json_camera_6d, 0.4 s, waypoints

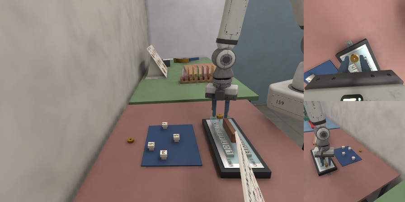R 276 53 717, 9 93 37, 88 10 -47, 33. Base. Camera 397, -9 -93 -37
{"arm": {"position": [0.276, 0.053, 0.717], "rotation": [0.471, -0.365, 0.803, 0.877, 0.102, -0.469], "gripper": 0.033}, "base": [0.000, 0.000, 0.000]}

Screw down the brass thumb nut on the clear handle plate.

{"arm": {"position": [0.276, 0.052, 0.718], "rotation": [-0.338, -0.318, 0.886, 0.937, -0.203, 0.285], "gripper": 0.033}, "base": [0.000, 0.000, 0.000]}
